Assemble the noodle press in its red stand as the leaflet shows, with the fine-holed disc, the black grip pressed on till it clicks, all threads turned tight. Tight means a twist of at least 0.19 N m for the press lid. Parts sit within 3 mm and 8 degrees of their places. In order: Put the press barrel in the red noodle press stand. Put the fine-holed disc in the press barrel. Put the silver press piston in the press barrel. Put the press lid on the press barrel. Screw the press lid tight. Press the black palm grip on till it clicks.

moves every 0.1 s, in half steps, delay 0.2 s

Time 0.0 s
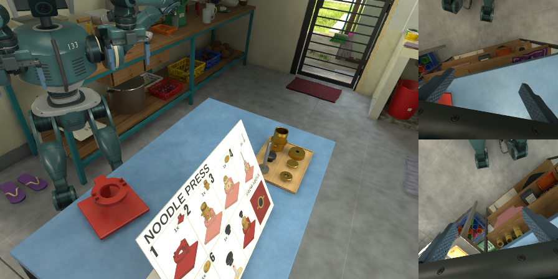C537 R361608442501600501585499552110e289566424 L437598476501600500585500552110e462557547

hold
R500496500 L500496500
R500484500e500484500 L500484500e500484500
R500468500e500468500 L500468500e500468500
R500456500e500456500 L500456500e500456500
R500448500e502454501 L500448500e498454499
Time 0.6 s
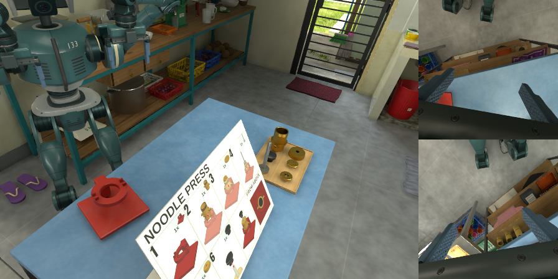C537 R361604442501600501585499552110e289563424 L437594476500600500585500552110e462553547

R500448500e502454501 L500448500e498454499
R500454500e500456500 L500454500e500456500
R500458500e500456500 L500458500e500456500
R500458500e500456500 L500458500e500458500
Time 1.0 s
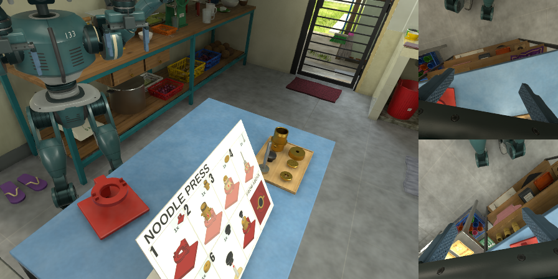C537 R361595442501600501585499552110e289556424 L437585476501600500585499552110e461546546

R500458500e500458500 L500458500e500458500
R500458500e500458500 L500458500e500458500
R500460500e500458500 L500460500e500458500
R500470500e499462497 L500470500e502460501
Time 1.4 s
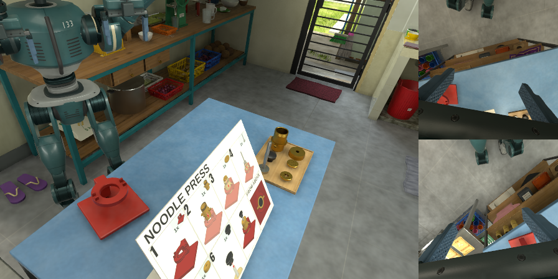C537 R361585442501600501585499552110e289546424 L437576476501600500585500552110e461537546

R500484500e499476497 L500484500e504474501
hold
hold
hold
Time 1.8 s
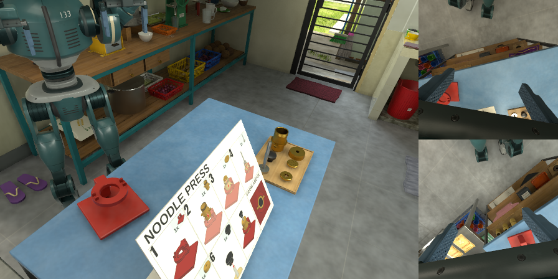C537 R361580442501600501585499552110e289539424 L437570476501600500585500552110e462529547

hold
hold
B502503497
B507509490
B513517480
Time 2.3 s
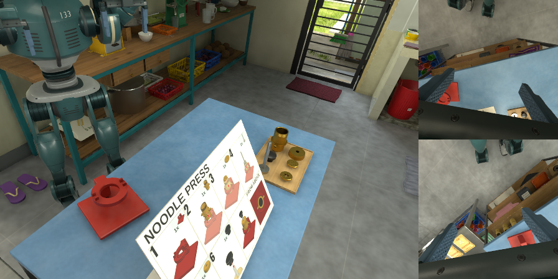C537 R361580442501600501585499552110e289539424 L437570476500600500585500552110e462529547

B518524472
B522529467
B524531464
B524531464
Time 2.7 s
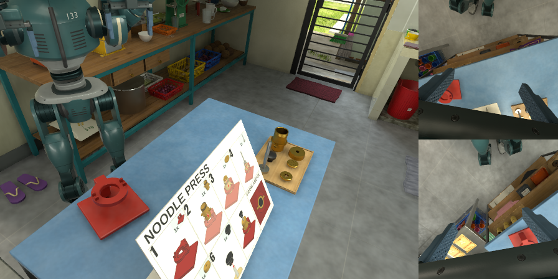C537 R365580441501600501588499547110e292539426 L444570470501600500588499547110e470529540

B522528467
B518523473
B512516482
B506508491
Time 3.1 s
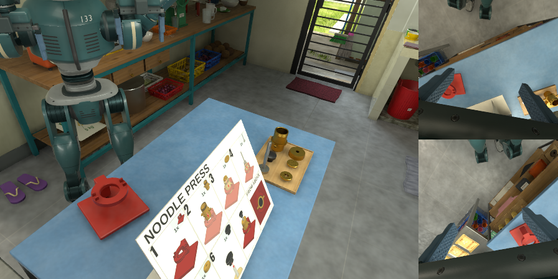C537 R372580437501600501593499538110e298539430 L453571458500600500593500538110e487529525

hold
B500500499
B500501498
B501503497
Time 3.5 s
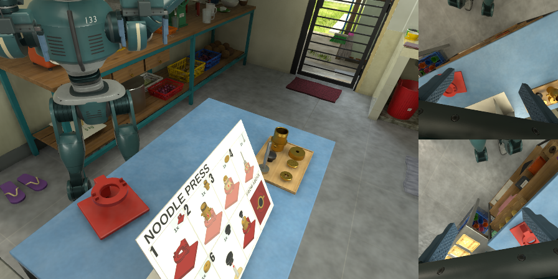C537 R374580436501600501594499535110e300539431 L455570455500600500593500535110e492529519

B502504497
B503504496
B504505495
B504505494
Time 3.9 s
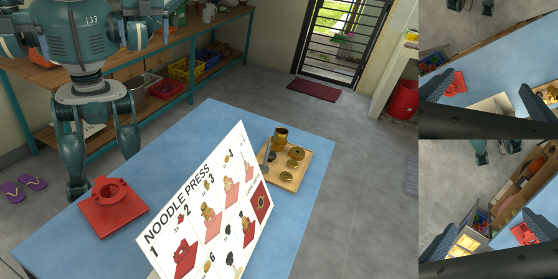C537 R374580436501600501594499534110e300539432 L456570454500600500594500535110e494529518

B505506493
B505506492
B505507492
B505508492
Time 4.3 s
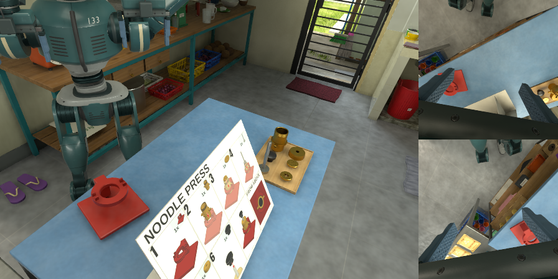C537 R375580435501600501594499533110e301539432 L457570452501600500594500533110e496529516

B506508491
B506508491
B506508490
B506509490
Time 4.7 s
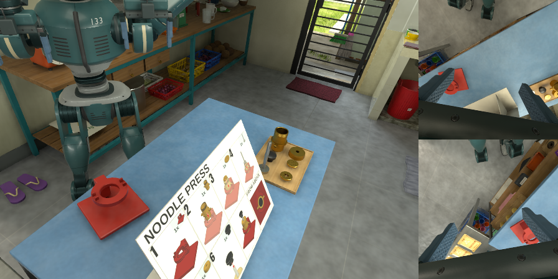C537 R377580434501600501595499530110e303539433 L459570449500600500595500531110e499529512

B507509490
B507509490
B507509490
B506509490
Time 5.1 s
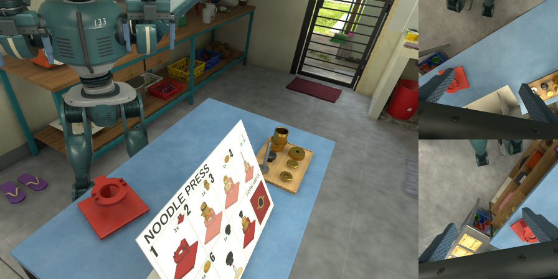C537 R379580433501600501596499528110e304539434 L461570445500600500596500528110e503529507

B506509490
B506508490
B506508490
B506508491
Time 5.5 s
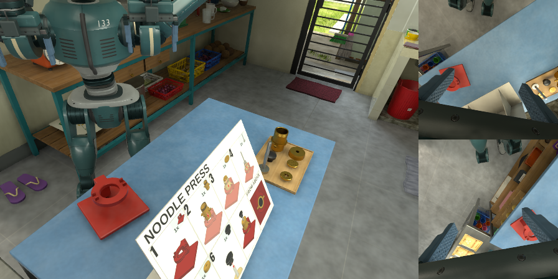C537 R381580432501600501597499525110e306539435 L463570442500600500597500525110e507529502

B506508491
B505507492
B505507493
B505506493
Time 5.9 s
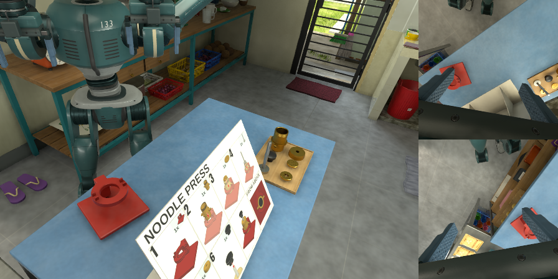C537 R382580430501600501598499522110e308539436 L465570438500600500598500522110e510529497

B504505493
B503505494
B503504496
B503504496
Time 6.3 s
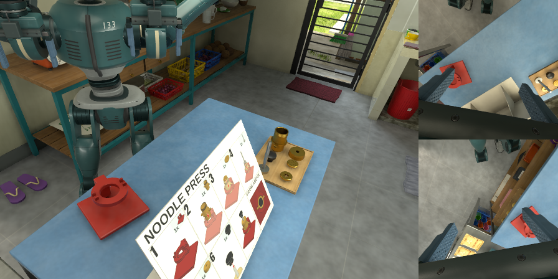C537 R383580429501600501598499520110e309539436 L466570435500600500598500520110e513529493

hold
B501502498
hold
hold
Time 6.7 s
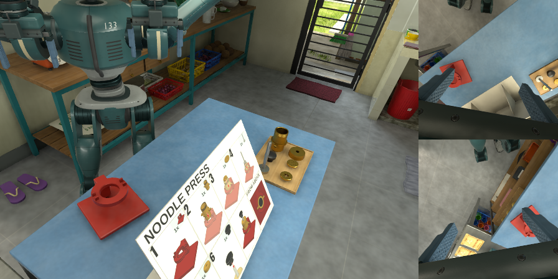C537 R384580429501600501598499519110e310539437 L467571434500600500598500519110e514529491

hold
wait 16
B500500498
B497502487
B494505470
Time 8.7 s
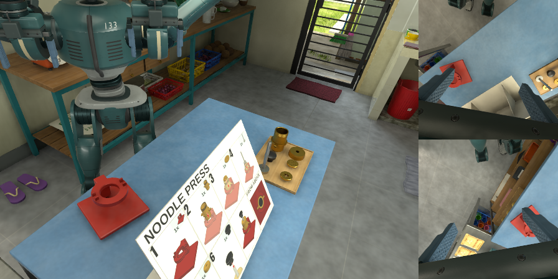C537 R384580429501600501598499519110e310539437 L467570434500600500598500519110e515529491

B491507456
B491507453
B492506461
B496503479
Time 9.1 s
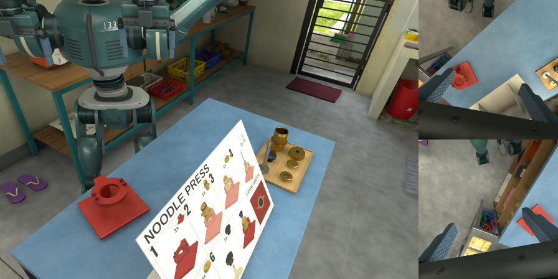C537 R378580434501600501600499510110e306539446 L461570431500600500600500510110e514529485

hold
hold
hold
hold
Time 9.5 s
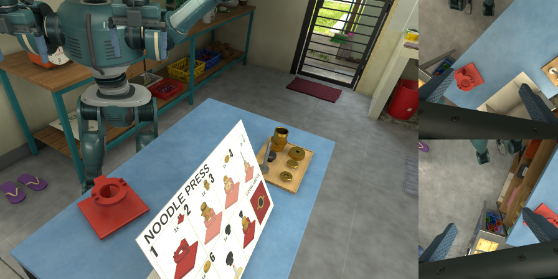C537 R374580437501600500600499504110e302539456 L457570430501600500600499504110e512529479

hold
L514512503500500500460
L532528506500500500460
L553546512500500500460
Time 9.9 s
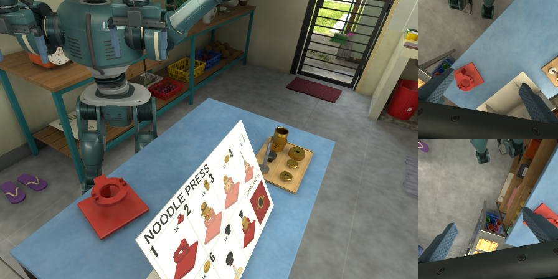C537 R374580437501600500600499504110e302539455 L457571430500600500600500505110e512529479

L569556516500500500466
L577564517
L581566517e554564543
L583564518e553576545
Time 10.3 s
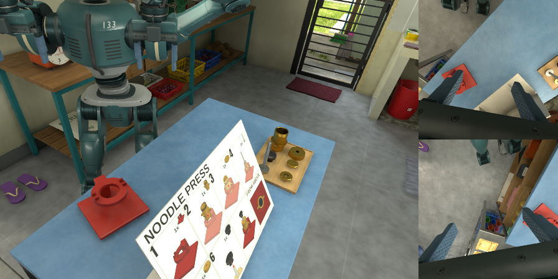C537 R374580437501600501600499504110e302539455 L469581432500600500600500504078e521537483

L583562519e549588540
L584562520e542588546
L585562518
L585560518500500500500
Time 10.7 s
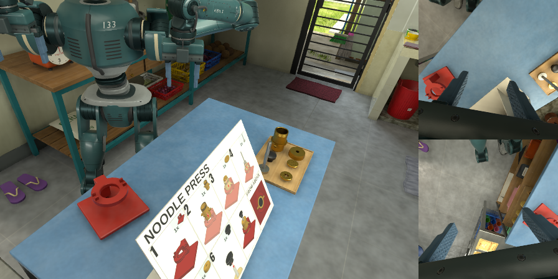C537 R374580437501600501600499504110e302539455 L487594436500600500600500505066e533554492

L587558519
L589556520
L589556520
L591554520
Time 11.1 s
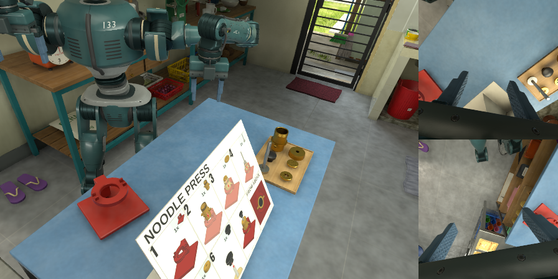C537 R374580437501600501600499504110e302539455 L508608441500600500600500504066e539576506

L593550519
L593548519e495532545
L593546519
L595542520
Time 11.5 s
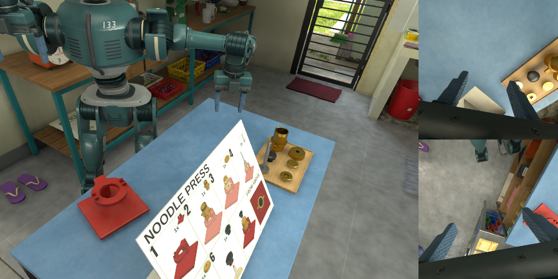C537 R374580437501600501600499504110e302539455 L525618445500600500600500504066e538586514

L598538519
L600538520
L600534520
L600530520e498504506
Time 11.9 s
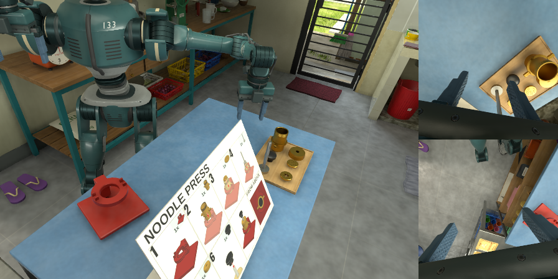C537 R374580437501600501600499504110e302539455 L545627449500600500600500504066e537589522

L596524518498500499500e500504494
L584516516
L568510512
L551504507
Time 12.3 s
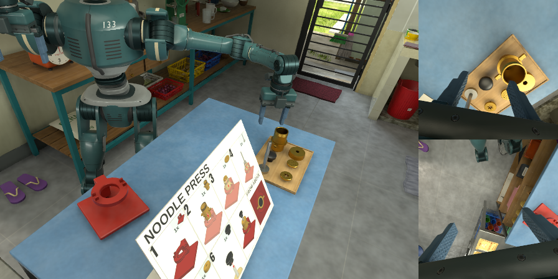C537 R374580437501600500600499504110e302539455 L566634454499600500600501504066e537590523

L533500504
L516500502
hold
hold
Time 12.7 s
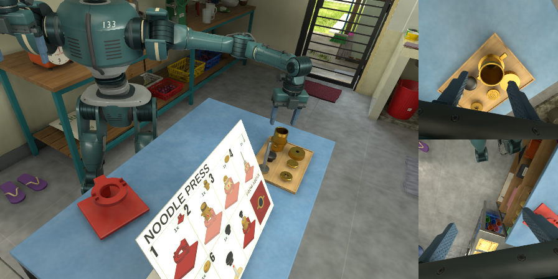C537 R374580437501600501600499504110e302539455 L575635456500600500600500504066e537588520

hold
L503516497
L506536496501500498500
L505548498
L502550501
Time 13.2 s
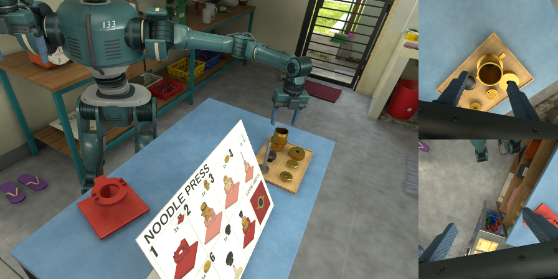C537 R374580437501600501600499504110e302539455 L576636456500600500600500504066e538588520

L500540500
L500526500
L500512500
hold
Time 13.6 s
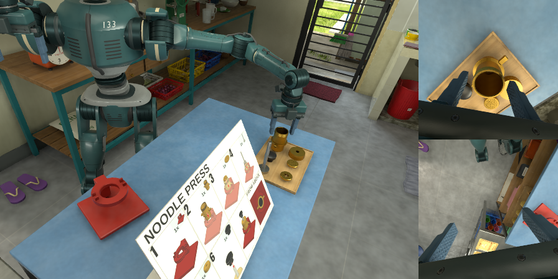C537 R374580437501600500600499504110e302539455 L576646455501600501600499504066e538588520

hold
L500500500501498498460
L500500500501498498460
L500500500500500500460
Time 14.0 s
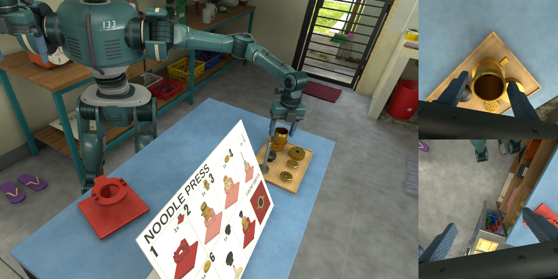C537 R374580437501600500600499504110e302539455 L576647455501600500600499504066e538588520

L500500500500500500460
L500500500500500500460
L500500500500500500490
L500496500500500500490
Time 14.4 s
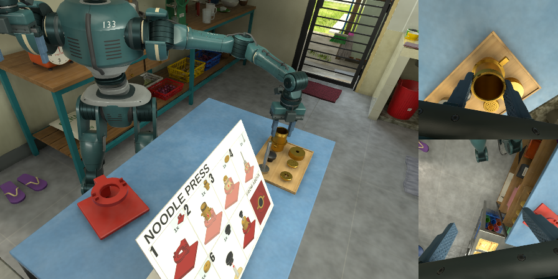C537 R374580437501600500600499504110e302539455 L576647455502600501600498505049e538588520

L498480499500502500490
L495456496e501504498
L479432488500504500500e499506497
L460418476500504500500
L439422463500504500500
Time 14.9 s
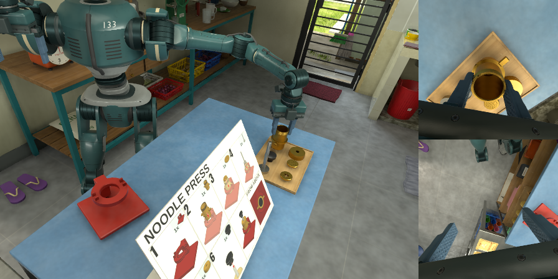C537 R374580437501600501600499504110e302539455 L576643455501600501600499504049e538588520

L424436457500506500500
L416452452500506500500
L410462450500506500500
L407470446500506500500
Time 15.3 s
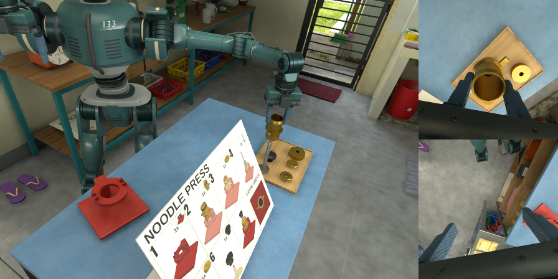C537 R374580437501600501600499504110e302538455 L562627447502600501600498500049e538585517

L405474446499506502500
L405480446499506502500
L405484446500506500500
L406488444500506500500
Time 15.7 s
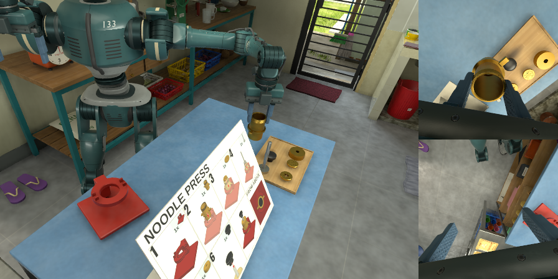C537 R374580437501600501600499504110e302538455 L545622437502600500600498496049e539581511

L404490443
L403492445500504500500
L403492445500506500500e481454428
L404494443499506502500e475454426
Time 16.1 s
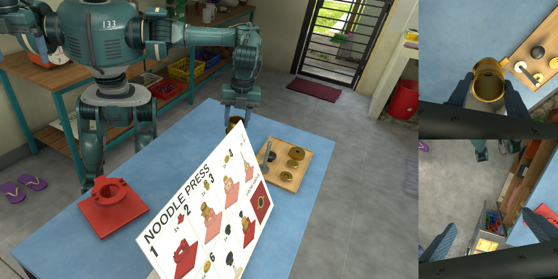C537 R374580437501600500600499504110e302538455 L522620424502600501600498492049e537571496

L406494444499506502500e470460424
L405496446500506500500e464466422
L406496444e456464420
L406498444498504499500e451468423
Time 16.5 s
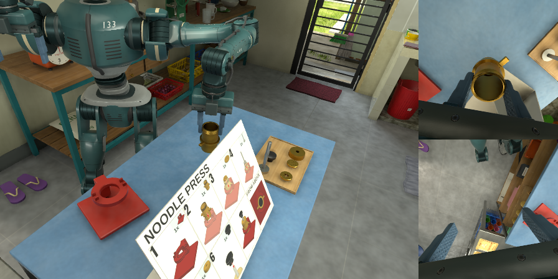C537 R374580437501600501600499504110e302539455 L505619414501600501599499488049e533564484

L406498444500506500500
L405498446500506500500
L406496444499506502500
L405498446497506501500e430486432
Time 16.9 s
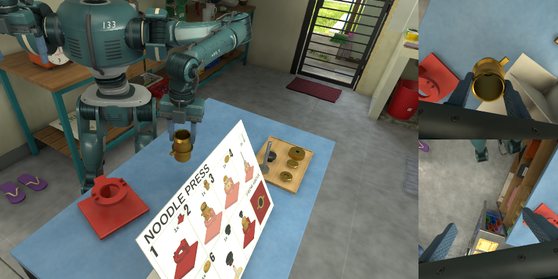C537 R374580437501600500600499504110e302539455 L485620403502600501599498485049e523558467

L407498446498506499500
L407500446
L408500445500504500500
L415502449499506502500
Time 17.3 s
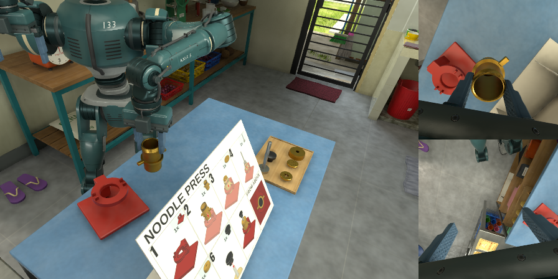C537 R374580437501600500600499504110e302539455 L464620391502600501598499480049e508555452

L425502456e424508459
L442504467498504499500e436506471
L458508475e452508479
L477514487e475510488
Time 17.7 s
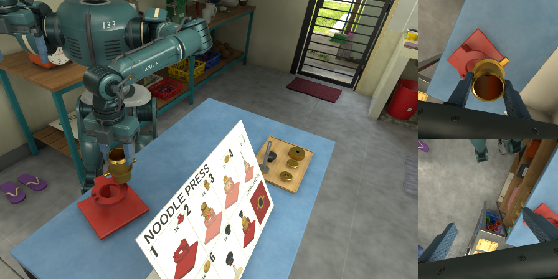C537 R374580437501600501600499504110e302539455 L446621381501600501597499477049e490558440

L494516493e493510495
L503512499e501506498
L502502501e502500501
Le500498500
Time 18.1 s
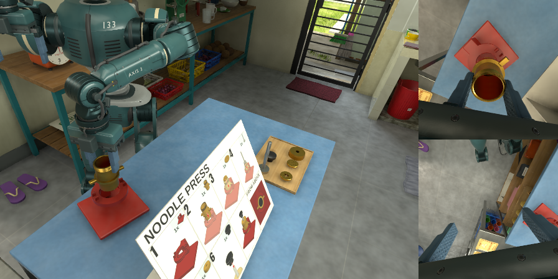C537 R374580437501600501600499504110e302539455 L440624377502600500597499476049e484560437

hold
hold
hold
L497506503500502500500
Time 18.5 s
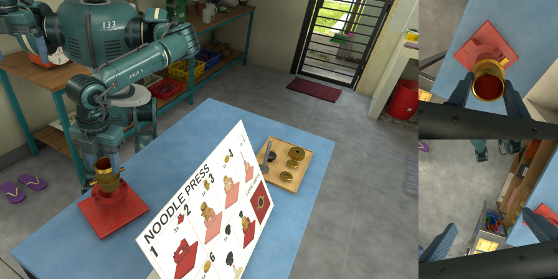C537 R374580437501600501600499504110e302539455 L440625377502600500597499476049e484560437

L493516506499504502500
L494522504
L497524501
L500530500
L500534500
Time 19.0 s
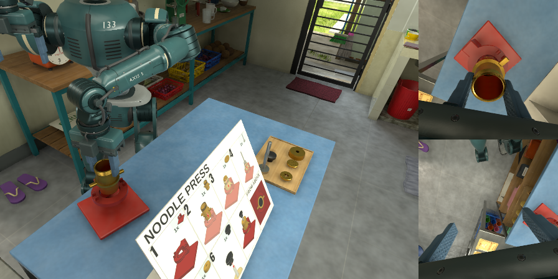C537 R374580437501600501600499504110e302539455 L439628378501600500597499474049e484562437

L500530500
L500526500
L499518502e495504496
L500512500
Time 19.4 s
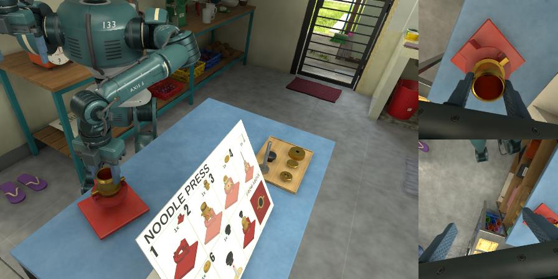C537 R374580437501600501600499504110e302539455 L439635378501600500597499474049e484565436

L500504500
hold
hold
L500502500500500500517
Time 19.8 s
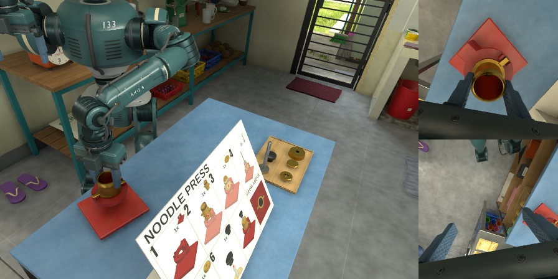C537 R374580437501600500600499504110e302539455 L439638378500600500597500474049e484566436

hold
hold
L500502500
hold
hold
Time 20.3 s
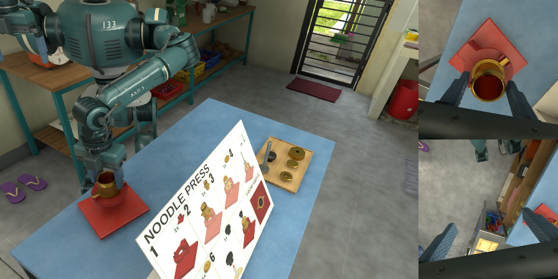C537 R374580437501600501600499504110e302539455 L439639378500600500597500474066e484566436

L500490500
L500470500
L501444503
L506422507
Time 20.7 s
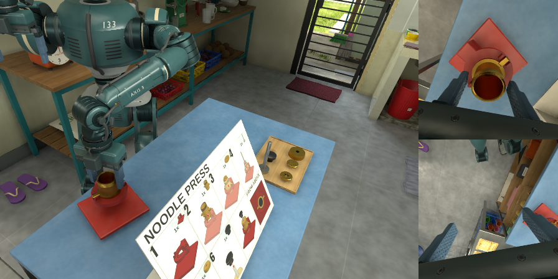C537 R374580437501600501600499504110e302539455 L439637378500600500597500474066e484566436

L522420521e528454522
L548438547e560452539
L570460564
L578476569
